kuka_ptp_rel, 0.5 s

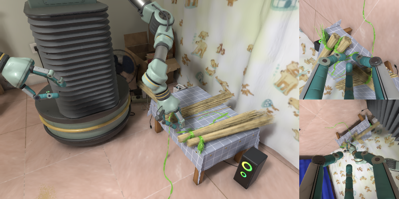R joints 39 51 -52 111 -106 63 92, 449 -120 529, 13 76 -64, -40 63 67, 36, tips 0 -26 147, 22 13 147, -22 13 147. L joints 56 25 -91 62 -162 79 -83, 583 281 300, 27 33 -90, -37 -83 -42, 19, tips 0 18 147, 15 -9 147, -15 -9 147. Torso joints 25. Camera 1063 -102 834, -74 38 -56, 47 88 -2

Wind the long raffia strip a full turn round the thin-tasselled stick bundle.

R: GRIP(36.3)
L: PTP_REL {A1 1.32, A2 -12.69, A3 -22.91, A4 -12.65, A5 1.14, A6 2.30, A7 23.66}
L: GRIP(19.7)
